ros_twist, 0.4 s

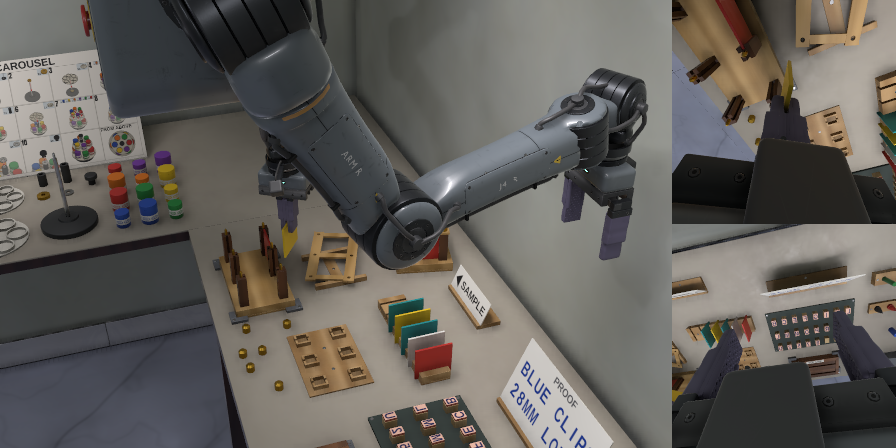R 546 -97 368, 0 0 -100, 0 -100 0, 94. L 201 377 167, 1 0 -100, 83 -56 1, 3. Base. Camera -82 -958 1035, 23 81 -54, 96 -29 -3

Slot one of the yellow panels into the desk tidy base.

right_twist: {linear: {x: 0.000, y: 0.000, z: 0.000}, angular: {x: 0.00, y: 0.00, z: 0.00}}
right_gripper: {position: 0.094}
left_twist: {linear: {x: -0.128, y: 0.110, z: 0.013}, angular: {x: 0.00, y: 0.00, z: 0.71}}
left_gripper: {position: 0.000}
cmd_vel: {linear: {x: 0.000, y: 0.000}, angular: {z: 0.000}}
